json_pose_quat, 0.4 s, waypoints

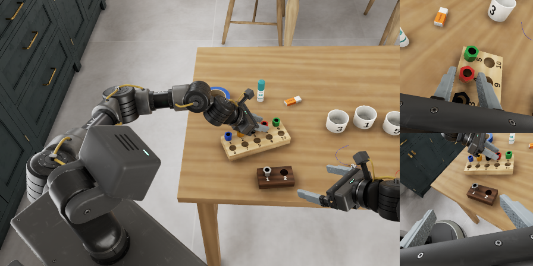R 533 -148 202, 4 83 -55, 99 -12 -12, 110. L 702 142 56, 66 -34 -67, -46 -89 0, 36. Camera 2 -309 1050, 42 46 -78, 67 -74 -8
{"right": {"position": [0.533, -0.148, 0.202], "rotation": [0.350, -0.679, -0.562, -0.318], "gripper": 0.110}, "left": {"position": [0.702, 0.142, 0.056], "rotation": [0.094, 0.888, -0.216, 0.395], "gripper": 0.036}}

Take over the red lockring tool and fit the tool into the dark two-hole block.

{"right": {"position": [0.532, -0.148, 0.202]}, "left": {"position": [0.702, 0.142, 0.055], "rotation": [0.094, 0.888, -0.216, 0.396], "gripper": 0.000}}
